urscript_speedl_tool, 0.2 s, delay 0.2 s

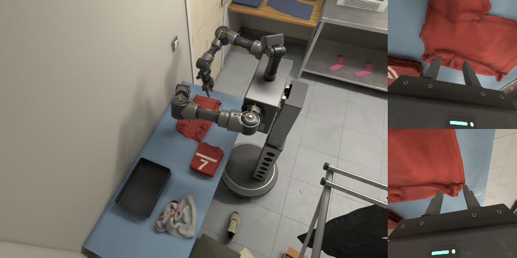R 36 1451 1203, 19 98 -9, 41 0 91, 48. L -108 1445 977, 19 98 -8, 41 -1 91, 51. Base. Camera 1573, -5 85 52, 100 6 0

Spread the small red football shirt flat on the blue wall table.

speedl(in_tool([-0.060, 0.007, 0.043, -0.01, 0.31, 0.00]), a=5) # right
rq_move(150) # right
speedl(in_tool([-0.066, 0.006, 0.048, 0.02, 0.31, 0.00]), a=5) # left
rq_move(144) # left
set_base([0.000, 0.000, 0.00])
